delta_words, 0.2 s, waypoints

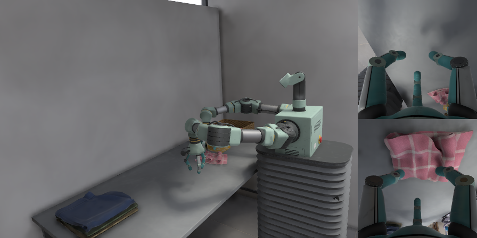R 141 627 1673, -5 99 -11, 62 -6 -79, 88, tips 0 -39 147, 44 25 146, -58 33 147. L 48 598 1303, 0 100 0, -95 0 32, 56, tips 0 36 147, 31 -18 146, -31 -18 147. Base. Camera 1492, -2 24 97, 100 8 0

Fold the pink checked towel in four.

R right 19 away 10 tipaway 0 open 1t500500500i500500500m500500500 L right 0i500500500m500500500 B505513500
